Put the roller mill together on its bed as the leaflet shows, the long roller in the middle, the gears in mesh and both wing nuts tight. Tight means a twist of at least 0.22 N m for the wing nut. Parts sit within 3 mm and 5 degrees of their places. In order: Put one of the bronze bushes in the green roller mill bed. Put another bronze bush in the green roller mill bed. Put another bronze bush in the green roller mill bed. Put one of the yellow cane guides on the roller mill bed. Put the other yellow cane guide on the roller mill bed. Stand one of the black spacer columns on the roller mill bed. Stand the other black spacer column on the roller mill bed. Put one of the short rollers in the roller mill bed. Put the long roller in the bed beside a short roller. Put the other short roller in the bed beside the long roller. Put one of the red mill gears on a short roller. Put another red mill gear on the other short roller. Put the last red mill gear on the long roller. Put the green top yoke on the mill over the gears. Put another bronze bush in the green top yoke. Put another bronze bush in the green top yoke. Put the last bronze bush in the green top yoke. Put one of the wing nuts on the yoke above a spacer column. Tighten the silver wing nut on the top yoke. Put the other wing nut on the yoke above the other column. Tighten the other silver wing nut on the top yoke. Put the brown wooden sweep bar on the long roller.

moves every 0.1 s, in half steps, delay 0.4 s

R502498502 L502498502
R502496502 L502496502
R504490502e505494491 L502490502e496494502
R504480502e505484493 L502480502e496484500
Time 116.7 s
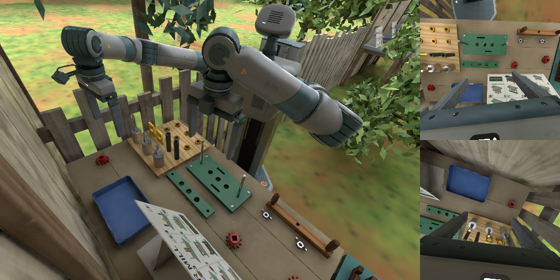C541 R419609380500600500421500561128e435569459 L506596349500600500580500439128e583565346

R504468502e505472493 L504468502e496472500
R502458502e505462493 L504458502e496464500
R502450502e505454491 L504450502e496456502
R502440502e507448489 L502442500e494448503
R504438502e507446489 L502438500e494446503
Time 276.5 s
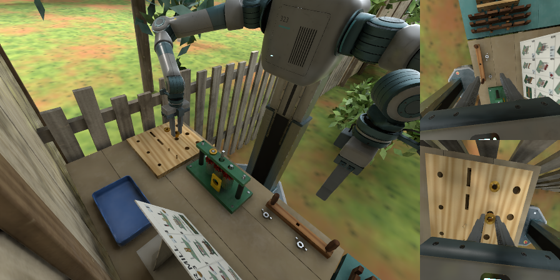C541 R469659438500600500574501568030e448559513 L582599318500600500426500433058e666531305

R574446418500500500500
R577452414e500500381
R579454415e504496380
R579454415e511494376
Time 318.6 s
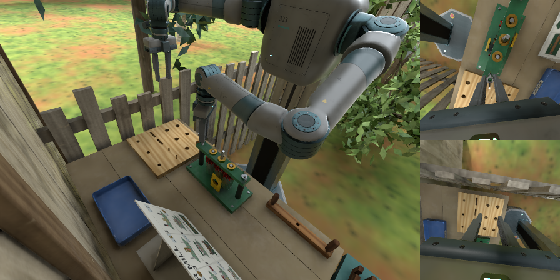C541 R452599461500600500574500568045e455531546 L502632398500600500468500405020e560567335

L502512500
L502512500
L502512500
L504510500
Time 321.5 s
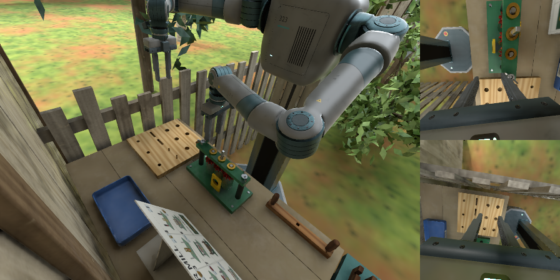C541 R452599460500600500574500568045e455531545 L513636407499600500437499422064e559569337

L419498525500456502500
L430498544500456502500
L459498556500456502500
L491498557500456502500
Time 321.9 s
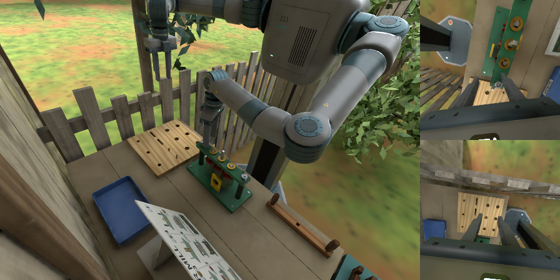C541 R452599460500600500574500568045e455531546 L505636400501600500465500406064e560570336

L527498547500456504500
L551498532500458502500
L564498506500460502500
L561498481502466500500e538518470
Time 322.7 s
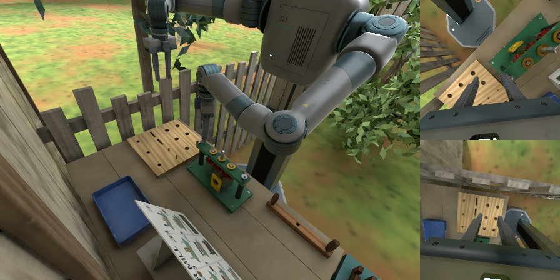C541 R452599461500600500574500568045e455531545 L505636411500600500518500402064e557578345

L437498474
L430498500
L442498527
L466498546500500502500
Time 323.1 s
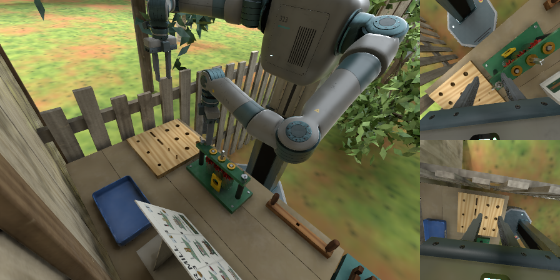C541 R452599460500600500574500568045e455531545 L504637402500600500522500402064e561576340

L501498557
L532498556
L558498541
L574498521
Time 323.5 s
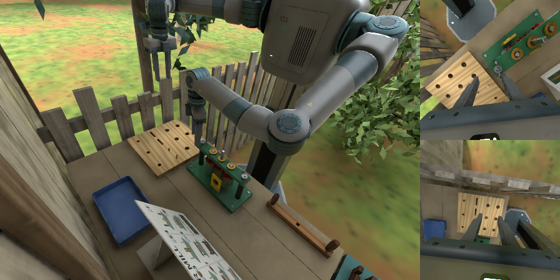C541 R452599460500600500574500568045e455531545 L493637405501600500522500402064e554575346

L572498490
L560500467e537502458
L528500449
L497500441
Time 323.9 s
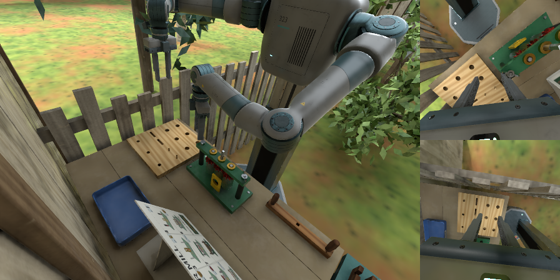C541 R452599461500600500574500568045e455531545 L500637412499600500522500402064e555578347

L464500447
L442498463
L431498490
L436498516
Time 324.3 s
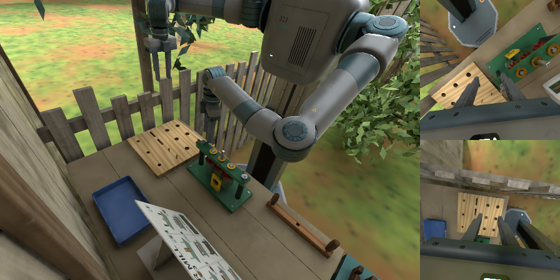C541 R452599460500600500574500568045e455531545 L506637405499600500522500402064e561577340

L459498541
L485498555
L521498557
L549498548
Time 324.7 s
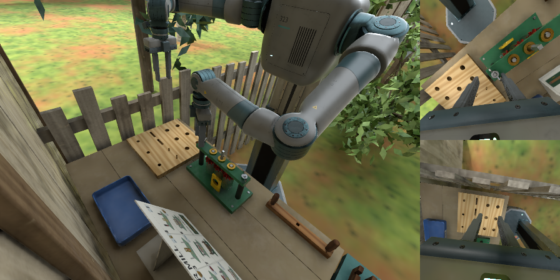C541 R452599460500600500574500568045e455531545 L495637402500600500522500402064e556575343

L569498528
L576498503
L565500476e537504460
L542500455
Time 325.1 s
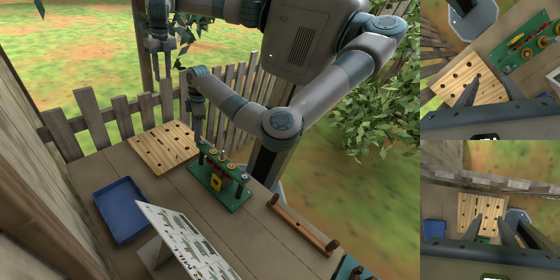C541 R452599460500600500574500568045e455531545 L496637411500600500522500402064e553576349

L507500444
L479500443
L449500456
L434498476
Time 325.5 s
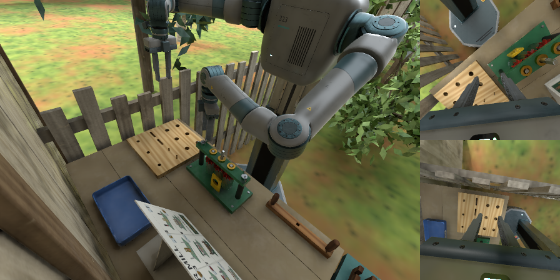C541 R452599461500600500574500568045e455531545 L506637410499600500522500402064e558579344

L435498508
L450498530
L472498531
hold
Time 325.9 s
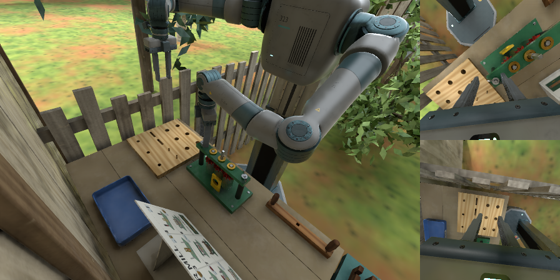C541 R452599460500600500574500568045e455531545 L500638401500600500522500402064e559575341

hold
hold
hold
L515500474500500500488
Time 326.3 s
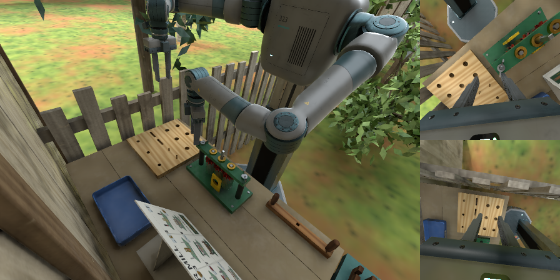C541 R452599461500600500574500568045e455531545 L493638405500600500522500402064e554575346

L528500453500500500480
L546502451500504500500
L558502471500510500500
L546502489
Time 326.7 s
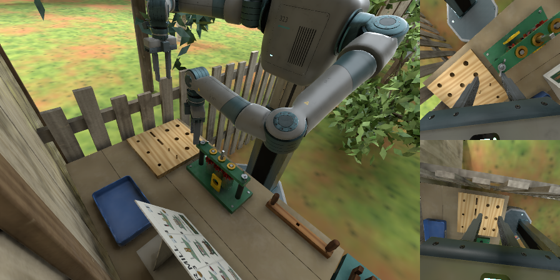C541 R452599460500600500574500568045e455531545 L493638404500600500522500402064e555575345

L524500499
L508498501
L504498500500500500460
L502498498500500500460
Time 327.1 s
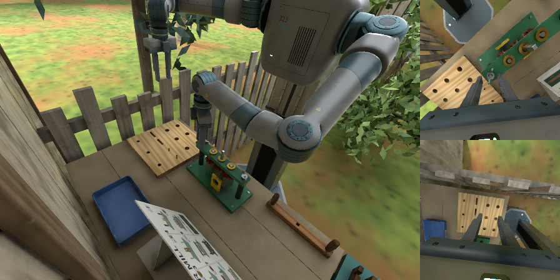C541 R452599460500600500574500568045e455531545 L501638397500600500518500402044e562576338

L502498498500500500460
L504498500500500500480
L504498500500506500500
L504498500500532500500
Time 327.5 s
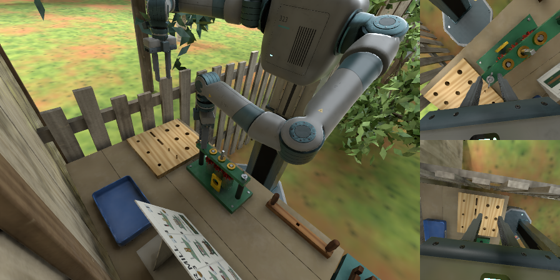C541 R452599461500600500574500568045e455531546 L502638398500600500518500402029e562576338

L504498500500562500500e491474491
L504498500500584500500
L504498500500590500500
L504498500500590500500
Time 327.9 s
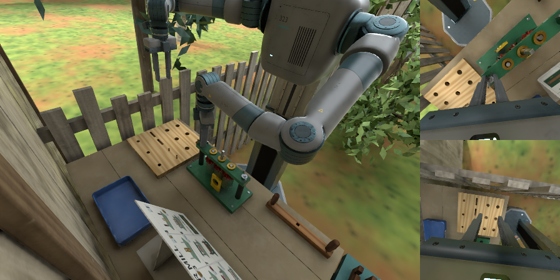C541 R452599460500600500574500568045e455531545 L502638397500600500515500401019e562576338

L504498498500586500500
L504498498500560500500
L504498498500532500500
hold
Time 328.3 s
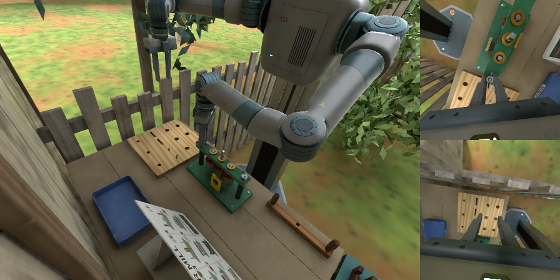C541 R452599460500600500574500568045e455531545 L502638398500600500466500406019e561571336

L502498500
hold
L502498500500502500517
hold
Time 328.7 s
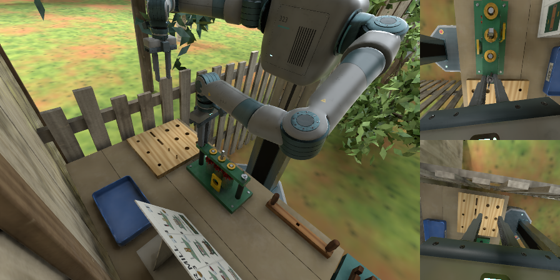C541 R452599461500600500574500568045e455531546 L502638397500600500438500422020e560567335

hold
hold
L504494500
L504472500
L508446499500500500519
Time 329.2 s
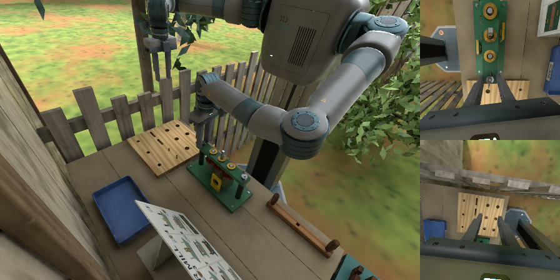C541 R452599460500600500574500568045e455531545 L502638397500600500437500422037e560567335

L536436500500502500500
L570444500e522472466
L605474496500504500500
L622502488
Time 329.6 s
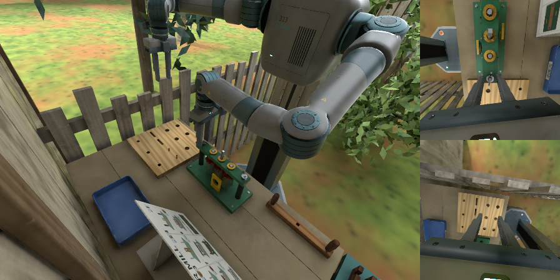C541 R452599460500600500574500568045e455531546 L502636398500600500437500423037e559567335

L627524479500504498500
L625530469500504498500
L620532456500504498500
L617532445500504498500
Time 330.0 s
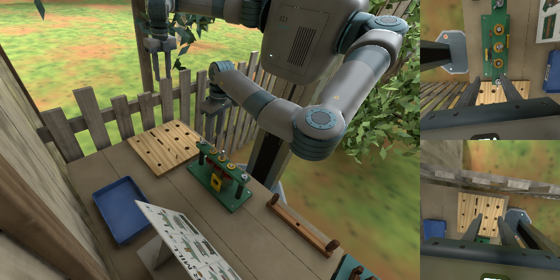C541 R452599460500600500574500568045e455531546 L517628397499600500435499424056e566563327

L612534435500504498500
L606532426500504498500
L599532417500504498500
L593532412500504500500
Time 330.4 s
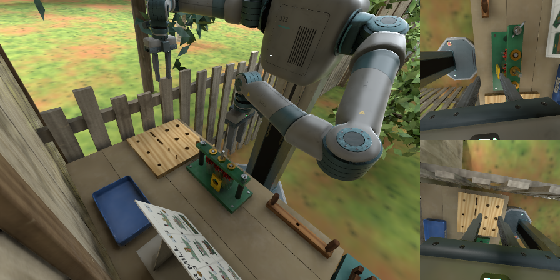C541 R452599460500600500574500568045e455531546 L539634390499600500433499425056e584567317

L588532408500504500500
L586532405500506500500e644466471
L584530403e642460479
L582530401500504500500e636458488
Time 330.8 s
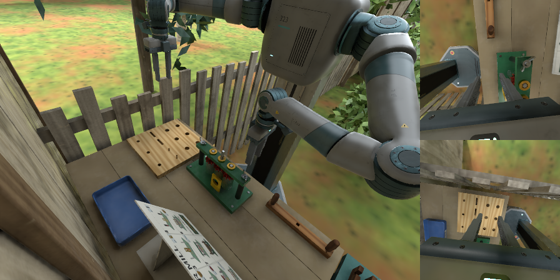C541 R452599460500600500574500568045e455531546 L555639377500600500432500427056e602567310

L582530401500504500500
L582530401500504500500
L582532401498504500500
L580534405498504500500
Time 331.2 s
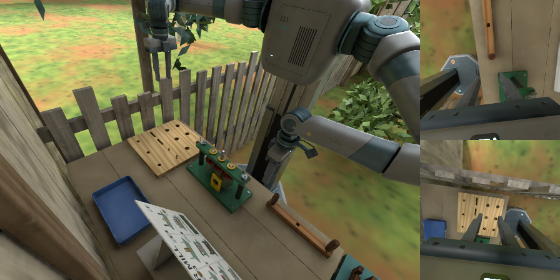C541 R452599460500600500574500568045e455531546 L570645360500600500430500429056e629562304

L575542412498504500500
L563552425
L544556449500502500500
L523552475
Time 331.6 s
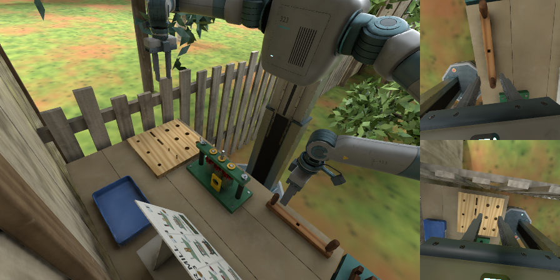C541 R452599460500600500574500568045e455531546 L586652339500600500427500431056e657553305

L507534493
hold
hold
hold
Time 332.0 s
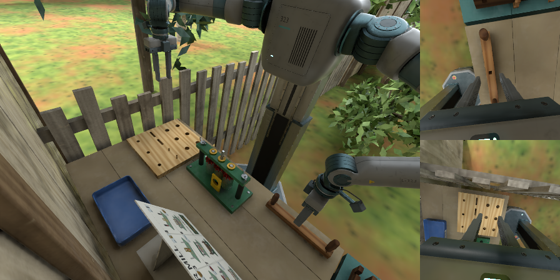C541 R453599460500600500574500568045e455531546 L595661329500600501426501432056e666552308

hold
hold
hold
hold
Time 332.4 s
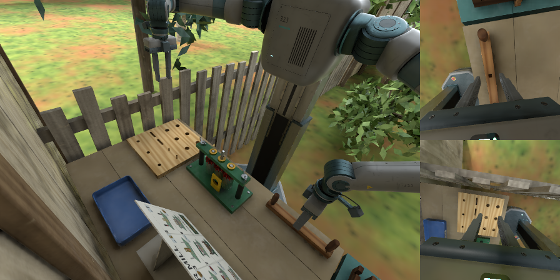C541 R452599460500600500574500568045e455531546 L595664329500600500426500432056e665553308

hold
L500514502e488504497
L500532500e482514498
L500544500e480518498
L502546500
L502540502
L502528500
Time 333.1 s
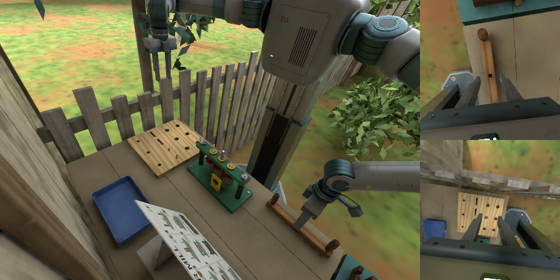C541 R452599460500600500574500568045e455531546 L595664329500600500426500432056e665554308

L502514500
hold
hold
L502500502500500502460
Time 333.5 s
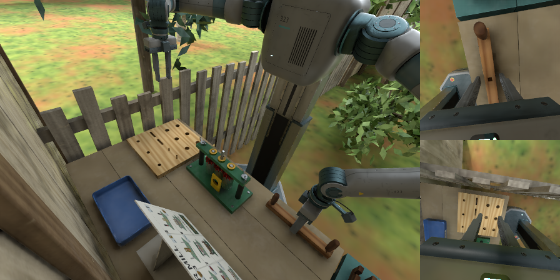C541 R452599460500600500574500568045e455531546 L595673329500600500426501432056e661558308

L502500502500500500460
L502498500500500500460
L500498500500500500469
L500494500
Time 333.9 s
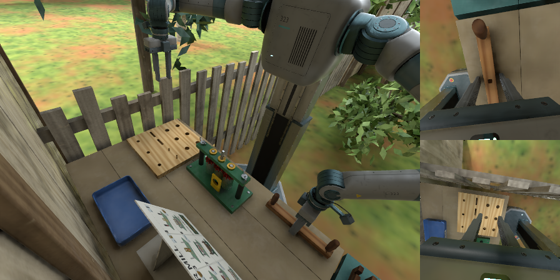C541 R452599460500600500574500568045e455531546 L595675329500600500426500432056e661558308

L500472502
L497444506
L484414518
L468400532
L445406552
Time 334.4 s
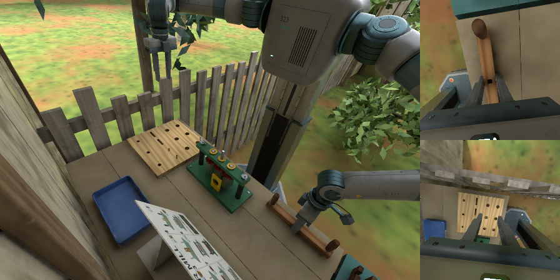C541 R452599460500600500574500568045e455531546 L595675328500600500426500432032e661558308

L430422566e428500479
L418436577e402512478
L416442579e389514481
L416444581
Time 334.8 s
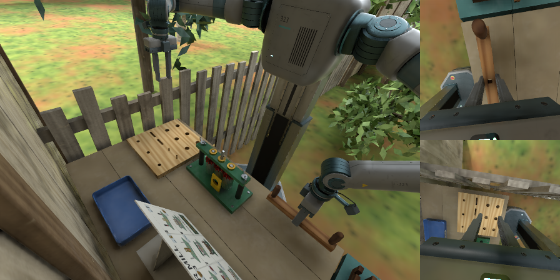C541 R453599460500600500574500568045e455531546 L592662331500600500426500432032e663554307

L416442581
L416442579
L414444576
L413444574
